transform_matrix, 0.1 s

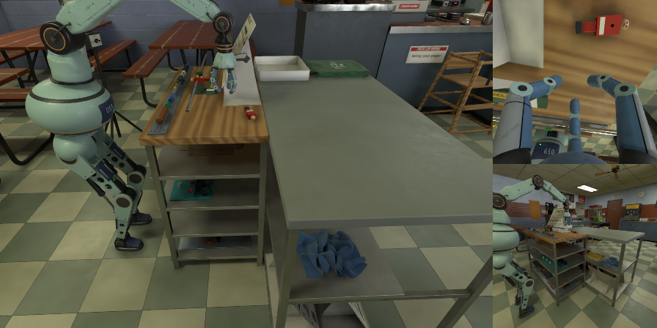R 610 -67 934, -1 1 -100, -32 -95 -1, 45, tips 0 -31 147, 27 15 147, -26 15 147. Base. Camera 645 -1222 1332, 3 83 -56, 100 -4 0
matrix: 0.946 -0.325 -0.007 0.610 -0.325 -0.946 0.010 -0.067 -0.010 -0.007 -1.000 0.934; gripper: 0.045; thumb: 0.000 -0.031 0.147; index: 0.027 0.015 0.147; middle: -0.026 0.015 0.147
base: 0.000 0.000 0.000

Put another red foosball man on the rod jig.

matrix: 0.799 -0.601 -0.004 0.632 -0.601 -0.799 0.012 -0.074 -0.010 -0.007 -1.000 0.922; gripper: 0.046; middle: -0.027 0.015 0.147
